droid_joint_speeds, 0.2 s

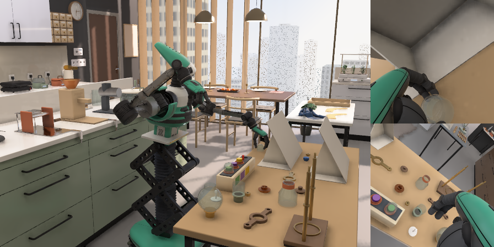R joints 135 96 -81 123 -85 98 -152, 364 -377 1177, -1 0 -100, 100 -1 -1, 64, tips 15 7 124, 24 86 126, 7 86 125, -10 41 66, -22 39 59. L joints 2 63 -5 111 46 -56 26, 486 373 808, 0 1 -100, -100 0 0, 40, tips 15 -18 124, 24 -73 125, 6 -73 125, -10 -40 62, -21 -39 56. Torso joints 235. Base. Camera 1040 -1907 1470, -43 88 -21, 90 44 0

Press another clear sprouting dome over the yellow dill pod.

[0.00, 0.00, 0.00, 0.00, 0.00, 0.00, 0.00, 0.34, 0.000, 0.000, 0.000, 0.000, 0.000, 0.000, 0.000, 0.000, 0.000, 0.000, 0.000, 0.000, 0.000, 0.000, 0.000, 0.00, 0.00, 0.00, 0.00, 0.00, 0.00, 0.00, 0.73, -0.005, 0.035, 0.020, 0.005, -0.020, 0.005, 0.001, -0.015, 0.005, 0.000, 0.000, -0.005, -0.003, 0.000, -0.007, 0.000, 0.000, 0.000, 0.00]
